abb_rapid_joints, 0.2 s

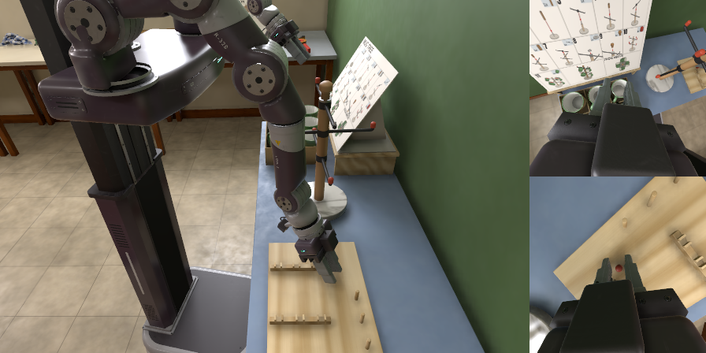R joints -8 76 56 44 30 -24 -3, 462 -174 36, 45 -14 -88, -32 -95 -1, 26. L joints 71 31 30 113 -92 -45 9, 310 433 351, 68 -18 -71, -25 -97 1, 26. Torso joints 931. Base. Camera 446 -699 686, -20 79 -58, 97 22 -4
T_ROB_R: MoveAbsJ [-8.5,75.9,55.6,44.1,30.1,-24.0,-3.1], vmax, fine, tool0;
T_ROB_R: g_MoveTo 26.0;
T_ROB_L: MoveAbsJ [71.4,31.2,29.8,113.3,-92.0,-45.0,8.6], vmax, fine, tool0;
T_ROB_L: g_MoveTo 26.1;
Set_torso [930.5];
Set_base [0.0,0.0,0.0];

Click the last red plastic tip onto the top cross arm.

T_ROB_R: MoveAbsJ [-8.5,77.9,54.8,42.8,29.9,-24.0,-3.1], vmax, fine, tool0;
T_ROB_L: MoveAbsJ [71.4,31.3,29.8,113.3,-92.0,-45.0,8.6], vmax, fine, tool0;
Set_base [0.1,0.1,0.0];
